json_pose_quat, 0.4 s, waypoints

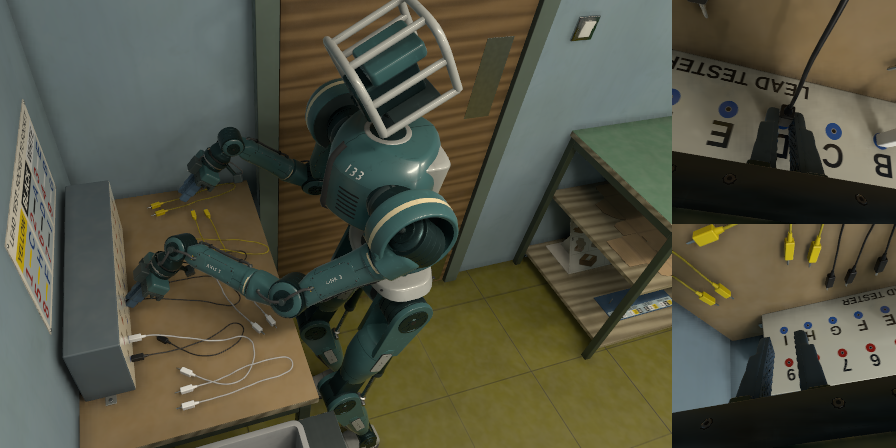R 447 -322 159, 66 -1 -75, 0 100 -1, 22. L 619 -65 64, 67 0 -75, -1 100 -1, 12. Base. Camera 483 843 1176, -28 -65 -70, -94 32 8
{"right": {"position": [0.447, -0.322, 0.159], "rotation": [0.353, -0.001, 0.935, -0.004], "gripper": 0.022}, "left": {"position": [0.619, -0.065, 0.064], "rotation": [0.357, -0.004, 0.934, -0.001], "gripper": 0.012}, "base": [0.000, 0.000, 0.000]}

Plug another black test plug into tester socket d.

{"right": {"position": [0.449, -0.322, 0.157], "rotation": [0.352, -0.001, 0.936, -0.004]}, "left": {"position": [0.622, -0.065, 0.064], "rotation": [0.362, 0.000, 0.932, -0.006], "gripper": 0.000}}
